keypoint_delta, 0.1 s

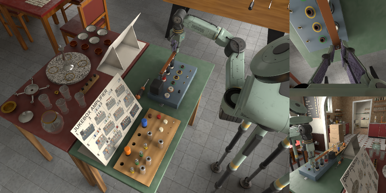R 187 1028 1179, 0 100 1, -70 0 71, 16. Base. Camera 1189, -1 79 61, 100 2 0

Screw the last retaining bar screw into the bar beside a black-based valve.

R498501502509500515491500484 B500500500
